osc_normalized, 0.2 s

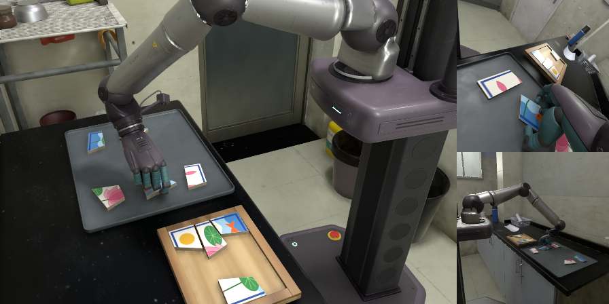R 541 -15 6, 0 0 -100, -36 93 0, 32, tips 15 14 112, 15 78 112, 6 44 73, -10 40 65, -21 39 59. Base. Camera 577 775 623, -22 -80 -56, -96 27 -1

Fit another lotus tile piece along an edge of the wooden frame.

[-0.001, -0.004, -0.007, 0.000, 0.000, 0.000, 0.37, -0.005, -0.008, 0.031, -0.005, 0.013, 0.027, 0.000, 0.000, 0.000, 0.000, 0.000, 0.000, 0.000, 0.000, 0.000, 0.000, 0.000, 0.000]
